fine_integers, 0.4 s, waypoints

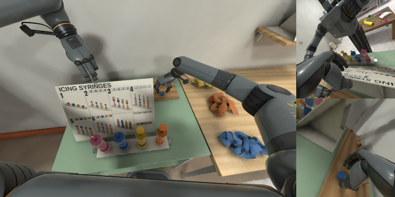R 621 -66 56, 0 0 -100, 0 100 0, 39, tips 17 19 123, 26 75 124, 6 75 124, -13 40 67. L 453 261 313, 1 1 -100, 67 74 1, 39, tips 17 -19 124, 26 -74 124, 6 -74 125, -13 -40 66. Base. Camera 125 4 600, 61 3 -79, 5 -100 0
62068,-6643,5592,-61,31408,16,3922,1694,1881,12316,2606,7454,12428,560,7454,12395,-1308,3991,6664,45257,26099,31314,11233,29319,168,3889,1671,-1902,12364,2604,-7433,12434,560,-7449,12453,-1311,-4024,6649,0,0,0

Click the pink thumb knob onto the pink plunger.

62084,-6680,5586,-58,31404,10,3909,1699,1858,12317,2578,7461,12425,560,7459,12391,-1326,3984,6602,50811,37132,30497,4781,31013,176,3929,1662,-1915,12365,2619,-7438,12432,560,-7389,12426,-1325,-4016,6617,0,-1,6
